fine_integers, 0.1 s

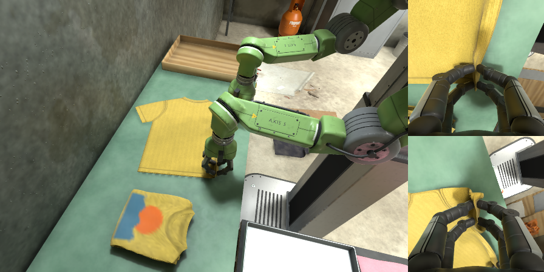R 341 -67 850, 0 0 -100, -92 38 0, 0, tips 18 -8 145, 18 8 144, -18 7 144, -18 -8 144. L 363 188 827, 0 0 -100, -99 -16 0, 0, tips 18 7 145, 18 -9 144, -18 -9 145, -18 8 145. Base. Camera 343 601 1455, 11 -64 -76, -97 -25 7
34067,-6732,84991,-17454,26111,-62,22,1833,-813,14492,1842,809,14399,-1842,746,14430,-1842,-779,14402,36331,18819,82661,-23935,20313,26,11,1840,686,14512,1842,-925,14440,-1842,-890,14458,-1842,766,14455,0,0,0

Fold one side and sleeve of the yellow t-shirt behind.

33848,-6771,84939,-17451,26112,-60,0,1836,1293,13289,1842,-2032,12703,-1842,-2086,12736,-1842,2033,12693,36045,18770,82655,-23938,20311,26,0,1842,-1365,13332,1842,1993,12670,-1842,2051,12686,-1842,-2137,12656,1,15,3
